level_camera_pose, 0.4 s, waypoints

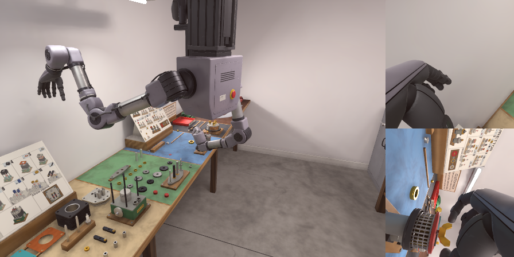R 69 663 1638, 55 41 73, -73 -19 66, 26, tips 15 18 109, 23 74 110, 5 43 71, -11 40 63, -27 38 57. L -646 248 1105, 0 100 0, 80 0 -60, 96, tips 15 12 123, 26 -105 124, 5 -106 125, -16 -106 122, -40 -102 103. Base. Camera 1618, 0 35 94, 100 0 0
R517666660555541573427481566026t500500500i500500500m500500500r500500500l500500500 L339562526500600500580500440096t500500500i500500500m500500500r500500500l500500500 B500500500

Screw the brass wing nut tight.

R517661660555541573427481566026t500499500m500500503r500500502l500500502
